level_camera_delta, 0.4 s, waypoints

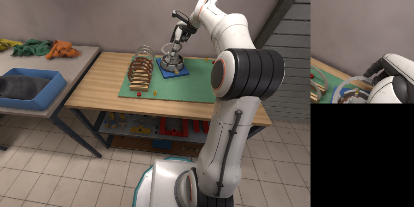R 108 391 767, -33 94 7, 6 -6 100, 91, tips 20 -9 177, 22 141 178, 9 64 89, -14 61 79, -31 59 72. Base. Head 5 52. Camera 1313, 0 78 62, 100 0 0

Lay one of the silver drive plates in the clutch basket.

R515517491495492523485t501516503i500484503m500500500r500500500l501500500 B500500500
